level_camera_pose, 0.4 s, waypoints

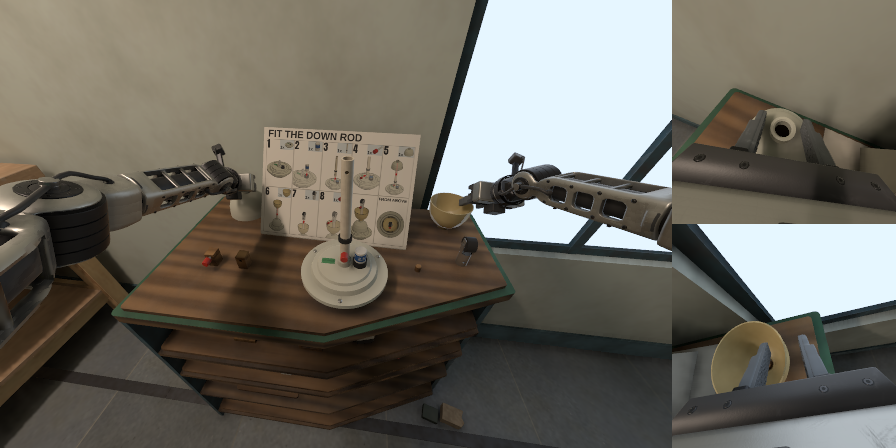R 388 366 564, -4 70 71, 99 13 -7, 40. L -291 365 657, -7 57 82, 100 0 8, 48. Base. Head 3 38. Camera 465, 0 62 79, 100 0 0
R597591391496570571599513493040 L427591414493557582600500508048 B500500500 E500500

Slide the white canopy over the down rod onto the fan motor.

L427591414493557582600500508000
